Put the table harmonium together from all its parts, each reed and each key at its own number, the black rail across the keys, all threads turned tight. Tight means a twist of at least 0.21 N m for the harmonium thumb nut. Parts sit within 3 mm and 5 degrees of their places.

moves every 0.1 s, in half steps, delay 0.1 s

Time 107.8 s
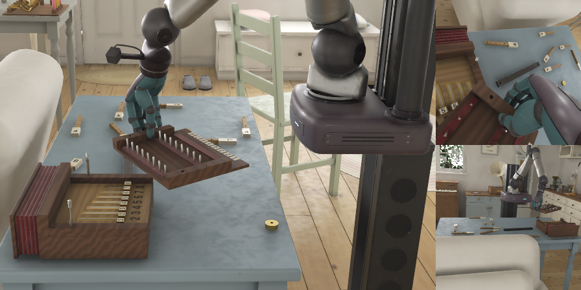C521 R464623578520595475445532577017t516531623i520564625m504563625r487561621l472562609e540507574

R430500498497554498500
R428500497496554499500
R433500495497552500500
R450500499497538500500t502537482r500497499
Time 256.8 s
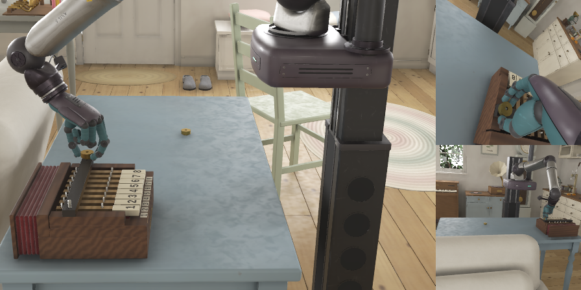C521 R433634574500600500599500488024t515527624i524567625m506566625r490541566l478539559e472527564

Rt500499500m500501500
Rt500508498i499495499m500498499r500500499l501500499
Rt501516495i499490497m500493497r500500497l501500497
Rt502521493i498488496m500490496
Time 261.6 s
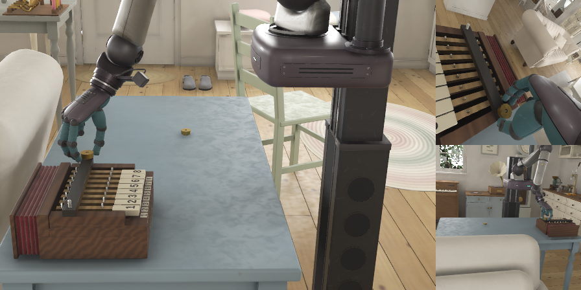C521 R433633574499600501431500428032t515523624i524570625m506570625r490541564l478540558e478502574

R504500511500342497500r500499501
R504500511502342497500t500502500r500500501l500499501
R504500511502340497500r500500501
R503500510502342497500
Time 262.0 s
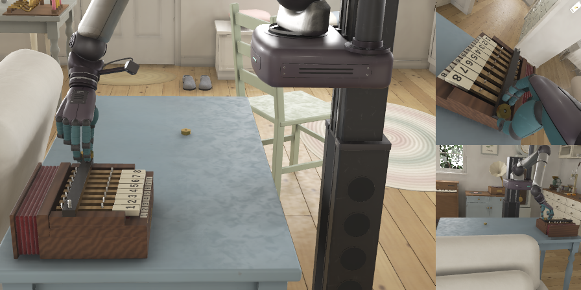C521 R433633574499600500505500400032t515523624i524570625m506570625r490540565l479539559e472509578

R501500508501342498500
R499500507501344498500
R499500504501344498500t500502500i500497500m500497500
R500498503501362498500t500504500i500495500m500495500
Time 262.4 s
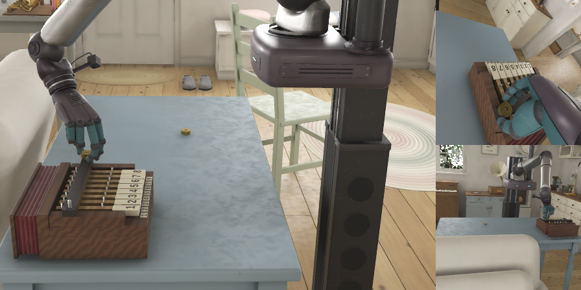C521 R433634574499600500577501436030t515524624i524570625m506570625r490540566l479539560e469520573

R502498501501386498500m500495500
R502498501501424498500t500504500i500495500m500495500
R502498501501456498500t500503500i500499500m500501500
Rt500506499i500497499m500498499r500500499l500500499
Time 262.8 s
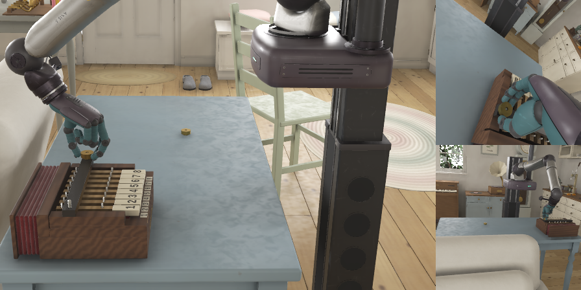C521 R433634574500600500600500496023t515527624i524565625m506565625r490540566l479539560e472525565

R500498503t501514496i499493498m500494497r500500497l501500498
Rt502521493i498488496m499489495l501500497
Rr500500497
R502498504500502500500t502520493i498487496m500489496r500500497l501501497
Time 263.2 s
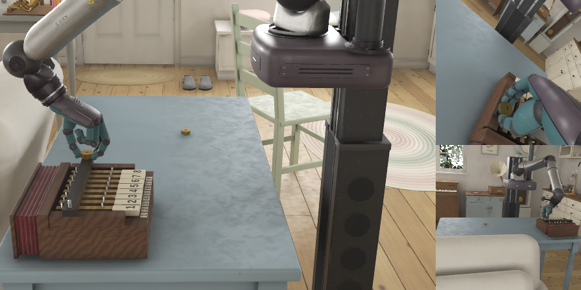C521 R433634574500600500600500505019t515530624i524565625m506564625r490540564l479539558e472526564

R503498502500520500500r500500497
R502498504500544500500r500500497l500500498
R502498504499580502500r500500497l500500498
R502498504499612502500
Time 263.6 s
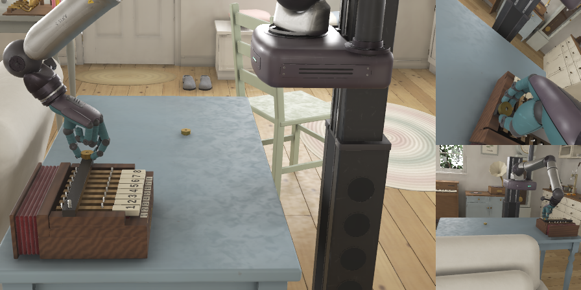C521 R433634574500600501600500497019t514530624i524564625m507563625r490540560l479540555e472526565

R502498504499638502500i498489496r500501497l500501498
R500498503500650500500
R500498503500656500500e500438551
R500498503500658500500t504520493i499489497r499501499l500501499
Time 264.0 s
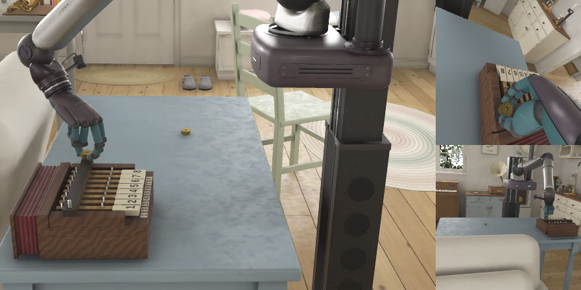C521 R433634574500600500580500440019t514530624i524564625m507563625r490541557l479540552e470521572

R502496504499660502500
R502496504499658502500
R502496504499658502500m499491497r500502499l500501499
R503496502500656500500
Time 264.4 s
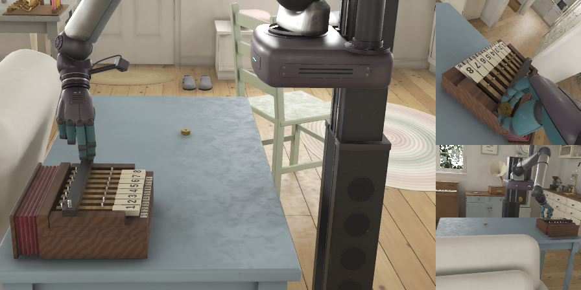C521 R433634574500600500509500400019t516529624i525564625m507562625r490542556l478541552e471510578

R503498502500654500500t502520494i498491497m499493497e539448480
R506498502500650500500t501519494e551468436
R506498502500646500500t501518495i498492498m500495498e566488391
R503498502502646501500t502517495
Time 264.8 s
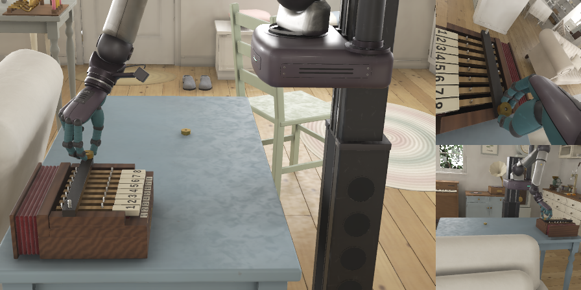C521 R433634575500600500434500425019t516529624i524563625m506561625r490543556l478542551e477502577

R503498502502648501500i498493498e601518348
R503498502502652501500t503516496
R503498502500654503500t502515496m500495498
R502498501500656503500t501516495
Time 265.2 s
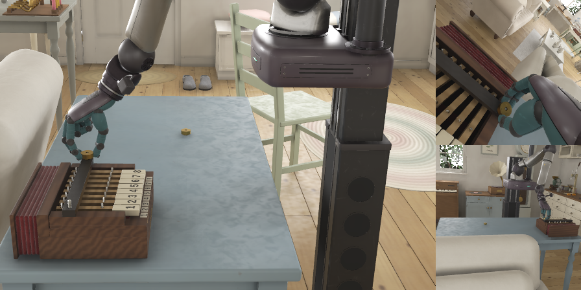C521 R433634575501600501400501492019t516529624i524564625m506562625r490543556l478542551e490503557

R502498497500656503500e642622347
R501496496500658503500t499516495m499497499
R501496493500656503500t500518495e568636418
R499496494502656504500t500520494i499492498m500496499
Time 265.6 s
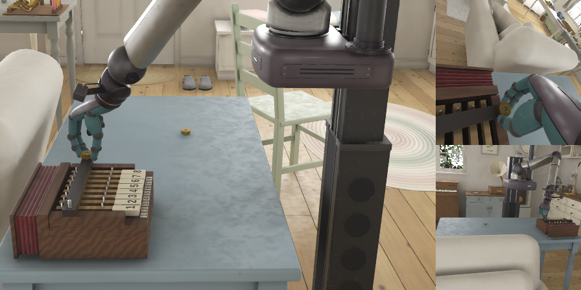C521 R433634575501600500426501568019t516528624i523563625m506561624r490543556l478542551e509517534

R500496497503644502500t501510498i500496499m500498499
R498496499503622500500t502499500i500499500m500499499
R498498499503576500500t503497500i500502500m500501499
R499498502501518498500t502495500i499504500m500503500
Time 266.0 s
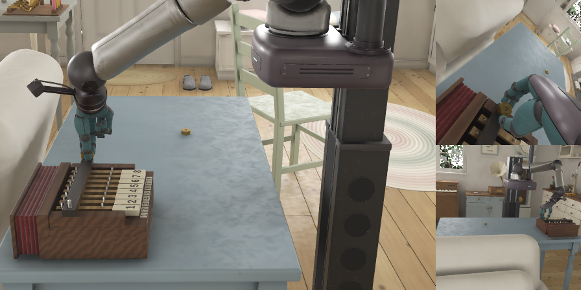C521 R433634574500600500494500600020t514528624i524564625m506563625r490543556l478542551e510533529

R499498502500458500500t502496500i500504500
R500498503500406500500t500498500i500503500m500502500
R503498502500372500500m500503500r500499501l500500501
R503498502500352500500i500501500m500503500r500498504l500498504
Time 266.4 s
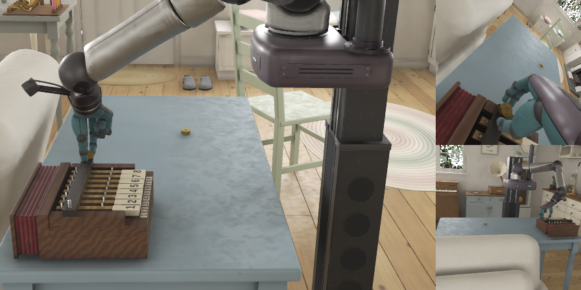C521 R433634574500600500491500600029t516523624i524568626m506566625r490543556l478542551e510532529

R502498504502344501500i500501500m500503500l500499503
R502498504502342501500t499501500r500498506l501499504
R503496502502342501500r500500504
R503494500500340503500r500500504l501498504e360390662
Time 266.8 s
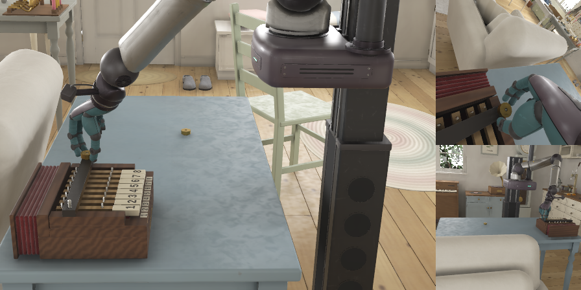C521 R433634575501600500431501572031t516523624i524569626m506569625r490541559l478541554e509517534

R502494494498342503500r500500502
R502494491496346502500r500500502l500499503e375446676
R505494491494350501500r500500502e394468669
R504494495496354499500e413486651
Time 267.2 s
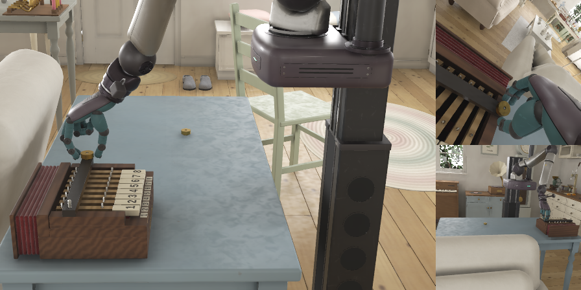C521 R433634576501600503401501490030t515524624i524569626m506570625r490541564l479539558e489502558

R503494500496354499500e429504625
R503496502496350499500
R502498507497346498500e450540557
R504500508500344497500
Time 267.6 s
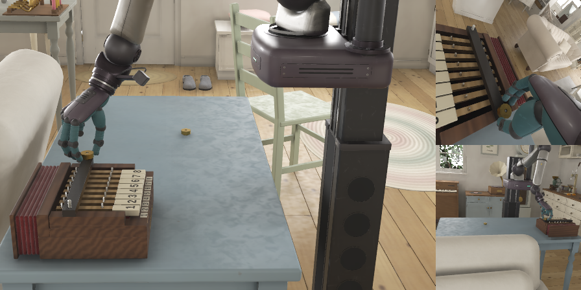C521 R433633574499600501435500424031t515523624i524569626m506570625r490541566l478539559e477501577

R504500511501342496500
R504500511502342497500
R503500510502342497500
R503500510501342498500
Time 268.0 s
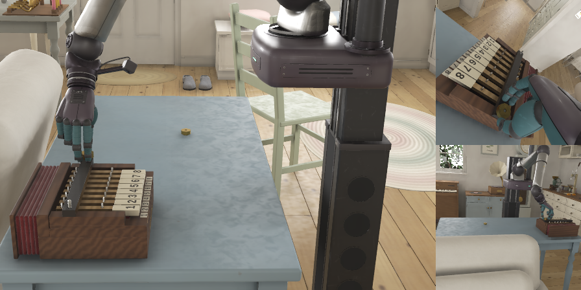C521 R433633574499600500501500400031t515523624i524569626m506570625r490541566l478539559e471509580

R502500507501342498500
R501500506501342498500
R500498503501348498500t500505500i500495500m500496500
R500498503501368498500
